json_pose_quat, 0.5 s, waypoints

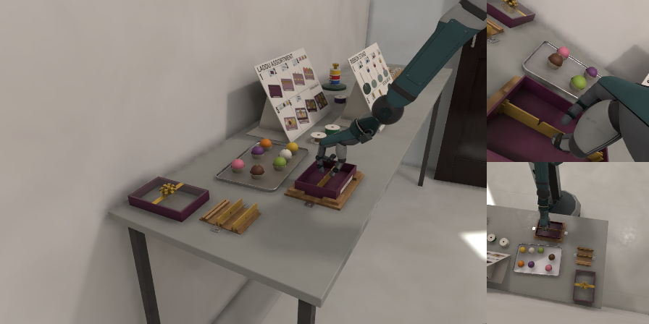R 353 -529 46, 16 -3 -99, 29 -95 8, 7, tips 15 31 124, 15 62 125, 6 44 74. Base. Camera 1067 141 548, -49 -75 -44, -83 55 -3
{"arm": {"position": [0.353, -0.529, 0.046], "rotation": [0.027, 0.985, 0.150, 0.077], "gripper": 0.007, "thumb": [0.015, 0.031, 0.124], "index": [0.015, 0.062, 0.125], "middle": [0.006, 0.044, 0.074]}, "base": [0.000, 0.000, 0.000]}

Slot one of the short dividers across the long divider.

{"arm": {"position": [0.424, -0.527, 0.089], "rotation": [0.018, 0.981, 0.156, 0.113], "gripper": 0.011, "thumb": [0.015, 0.028, 0.124], "index": [0.015, 0.065, 0.125], "middle": [0.006, 0.044, 0.073]}}
